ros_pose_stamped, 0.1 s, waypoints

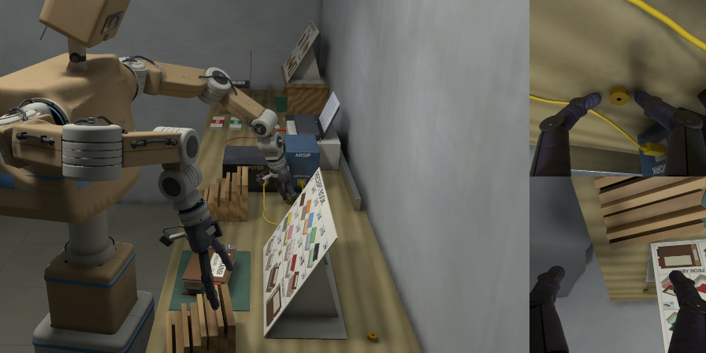R 421 -272 202, 34 1 -94, -2 100 0, 126, tips 0 -72 146, 0 72 147. L 465 576 17, 27 21 -94, -61 79 0, 39, tips 0 28 146, 0 -28 147. Base. Camera 656 -1295 859, -14 92 -37, 99 16 2
right_pose: {position: {x: 0.4210, y: -0.2722, z: 0.2016}, orientation: {x: -0.009, y: 0.985, z: 0.001, w: 0.175}}
right_gripper: {position: 0.1261}
right_thumb: {thumb_x: 0.0000, thumb_y: -0.0723, thumb_z: 0.1462}
right_index: {index_x: 0.0000, index_y: 0.0715, index_z: 0.1471}
left_pose: {position: {x: 0.4647, y: 0.5763, z: 0.0170}, orientation: {x: -0.316, y: 0.933, z: 0.056, w: 0.166}}
left_gripper: {position: 0.0394}
left_thumb: {thumb_x: 0.0000, thumb_y: 0.0283, thumb_z: 0.1459}
left_index: {index_x: 0.0000, index_y: -0.0277, index_z: 0.1467}
base: {forward: 0.0000, left: 0.0000, turn_left: 0.000}

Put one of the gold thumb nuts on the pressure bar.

right_pose: {position: {x: 0.4209, y: -0.2719, z: 0.2017}, orientation: {x: -0.009, y: 0.985, z: 0.001, w: 0.175}}
right_gripper: {position: 0.1257}
right_thumb: {thumb_x: 0.0000, thumb_y: -0.0719, thumb_z: 0.1462}
right_index: {index_x: 0.0000, index_y: 0.0715, index_z: 0.1473}
left_pose: {position: {x: 0.4647, y: 0.5750, z: 0.0175}, orientation: {x: -0.315, y: 0.934, z: 0.055, w: 0.161}}
left_gripper: {position: 0.0366}
left_thumb: {thumb_x: 0.0000, thumb_y: 0.0223, thumb_z: 0.1458}
left_index: {index_x: 0.0000, index_y: -0.0218, index_z: 0.1468}
base: {forward: 0.0002, left: 0.0001, turn_left: -0.001}
